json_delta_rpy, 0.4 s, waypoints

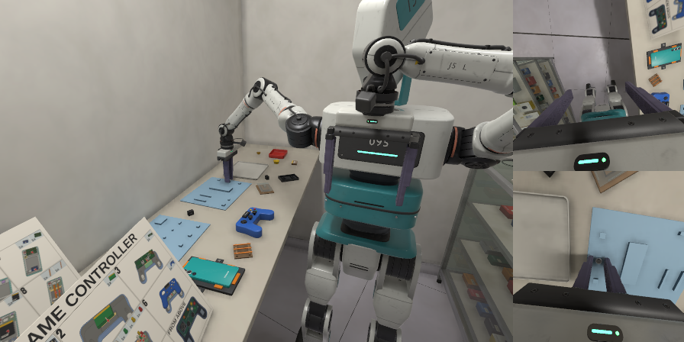R -206 -678 26, 0 0 -100, 100 4 0, 27. L 373 -15 348, 0 0 -100, 0 -100 0, 128. Base. Camera 931 3 611, -84 -39 -38, -41 91 -1

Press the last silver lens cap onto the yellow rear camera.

{"right": {"position": {"x": 0.1, "y": 0.3, "z": -2.1}, "rotation": {"roll": -0.1, "pitch": 0.1, "yaw": 0.0}, "grip": 0.09}, "left": {"position": {"x": -0.3, "y": 0.0, "z": 0.0}}, "base": {"forward": -0.7, "left": 0.0, "turn_left": 0.0}}
